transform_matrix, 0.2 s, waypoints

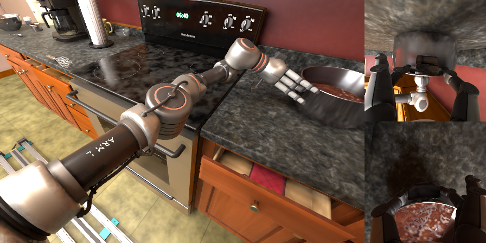R 685 -587 96, -1 -26 -96, -100 0 1, 61, tips 0 -43 145, 23 86 141, 0 35 146, -23 86 141. L 687 -309 93, 1 -93 -38, 100 2 0, 63, tips 0 44 145, 23 -85 142, 0 -37 146, -23 -86 141. Base. Camera 133 12 371, 72 11 -68, 16 -99 0
right matrix: -0.002 -1.000 -0.007 0.685 -0.965 0.004 -0.264 -0.587 0.264 0.006 -0.965 0.096; gripper: 0.061; thumb: 0.000 -0.043 0.145; index: 0.023 0.086 0.141; middle: 0.000 0.035 0.146; ring: -0.023 0.086 0.141
left matrix: -0.008 1.000 0.013 0.687 0.377 0.015 -0.926 -0.309 -0.926 -0.002 -0.377 0.093; gripper: 0.063; thumb: 0.000 0.044 0.145; index: 0.023 -0.085 0.142; middle: 0.000 -0.037 0.146; ring: -0.023 -0.086 0.141
base: 0.000 0.000 0.000

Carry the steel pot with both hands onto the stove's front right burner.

right matrix: -0.003 -1.000 -0.004 0.682 -0.965 0.004 -0.264 -0.586 0.264 0.003 -0.965 0.105; gripper: 0.046; thumb: 0.000 -0.011 0.137; index: 0.023 0.081 0.144; middle: 0.000 -0.010 0.128; ring: -0.023 0.081 0.144
left matrix: -0.008 1.000 0.014 0.684 0.375 0.016 -0.927 -0.309 -0.927 -0.002 -0.375 0.102; gripper: 0.048; thumb: 0.000 0.011 0.137; index: 0.023 -0.089 0.139; middle: 0.000 0.008 0.129; ring: -0.023 -0.084 0.143
